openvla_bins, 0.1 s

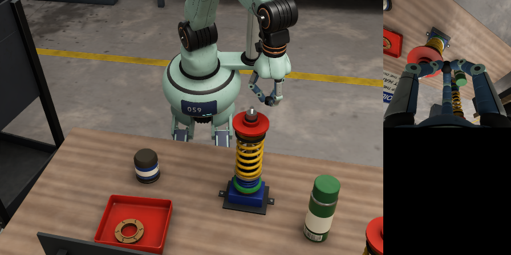R 215 -80 1187, 4 75 66, 97 12 -20, 14, tips 0 -16 144, 12 7 144, -13 8 144. Base. Camera 1097, -4 -76 -65

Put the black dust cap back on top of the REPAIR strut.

117 129 118 128 130 128 28 128 128 128 128 128 128 128 128 128 128 128 128
